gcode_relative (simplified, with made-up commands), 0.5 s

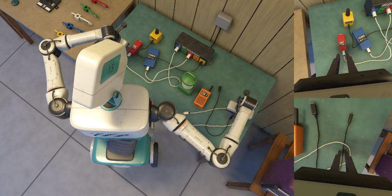R 114 -633 796, 0 1 -100, -42 -91 -1, 18. L 498 -3 909, 28 -20 -94, -59 -81 0, 25. Base. Camera -240 -193 2095, 33 4 -94, 4 -100 -3

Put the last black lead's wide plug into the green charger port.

T1 G91 G1 X0.5 Y0.1 Z-3.4 A0.1 B0.1 C-0.5 S0.0
